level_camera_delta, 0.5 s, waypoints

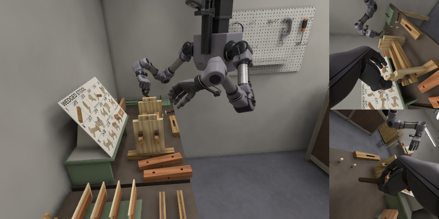R -172 407 1244, -16 94 -30, 68 -12 -73, 5, tips 15 33 124, 22 61 125, 5 45 62, -12 43 55, -28 40 51. L 42 309 761, -69 70 -19, 27 0 -96, 46, tips 15 -16 124, 23 -77 125, 5 -77 125, -14 -78 122, -35 -78 109. Base. Camera 1416, -2 40 91, 100 5 0

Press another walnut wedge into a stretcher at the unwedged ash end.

R500497441456457510495t505521493i498481491m500500500r500500500l500500500 L500500500500500500499t500500500i500500500m500500500r500500500l500501500 B500500500
